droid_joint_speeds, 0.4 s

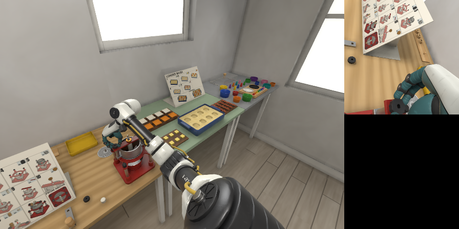R joints 34 33 86 54 -90 -33, 545 -380 217, 0 -1 -100, 80 60 -1, 19, tips 15 29 124, 23 63 125, 6 63 125, -10 41 57, -22 42 51. Torso joints 445. Base. Camera 37 -82 746, 43 -71 -56, -86 -52 0

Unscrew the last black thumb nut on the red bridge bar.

[0.21, -0.03, -0.31, 0.16, -0.26, -0.57, 0.77, 0.005, -0.041, 0.010, 0.003, 0.020, 0.005, 0.000, 0.022, 0.007, 0.000, -0.002, 0.003, 0.000, 0.000, 0.000, 0.000, 0.000, 0.000, 0.000]
